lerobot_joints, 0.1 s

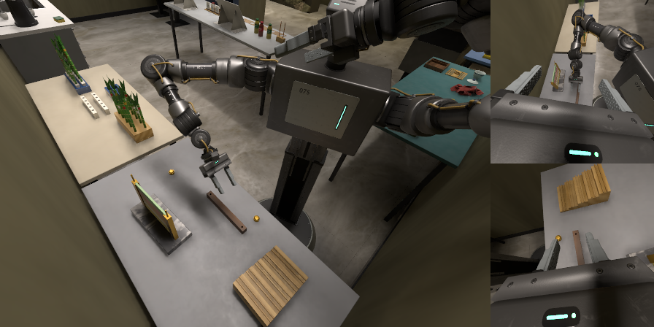R joints 87 72 -121 136 -17 -10 -114, 382 -222 218, 28 68 -67, 92 -38 0, 50. L joints 125 19 -60 98 -57 37 -89, 363 -69 750, -10 -82 -57, -88 34 -33, 110. Torso joints 865. Base. Camera 857 29 944, -63 -25 -74, -42 91 6
{"right_j1.pos": 86.6, "right_j2.pos": 71.8, "right_j3.pos": -120.9, "right_j4.pos": 135.8, "right_j5.pos": -17.3, "right_j6.pos": -10.2, "right_j7.pos": -113.9, "right_grip.pos": 46, "left_j1.pos": 125.2, "left_j2.pos": 19.3, "left_j3.pos": -60.4, "left_j4.pos": 97.5, "left_j5.pos": -56.7, "left_j6.pos": 37.3, "left_j7.pos": -89.4, "left_grip.pos": 100, "t1.pos": 864.8, "forward.pos": 0.0, "left.pos": 0.0, "turn_left.pos": 0.0}

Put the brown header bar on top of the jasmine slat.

{"right_j1.pos": 85.1, "right_j2.pos": 71.4, "right_j3.pos": -121.1, "right_j4.pos": 134.8, "right_j5.pos": -16.1, "right_j6.pos": -10.2, "right_j7.pos": -115.3, "right_grip.pos": 46, "left_j1.pos": 125.3, "left_j2.pos": 19.3, "left_j3.pos": -60.5, "left_j4.pos": 97.3, "left_j5.pos": -56.7, "left_j6.pos": 37.4, "left_j7.pos": -89.5, "left_grip.pos": 100, "t1.pos": 864.7, "forward.pos": 0.0, "left.pos": 0.0, "turn_left.pos": 0.0}
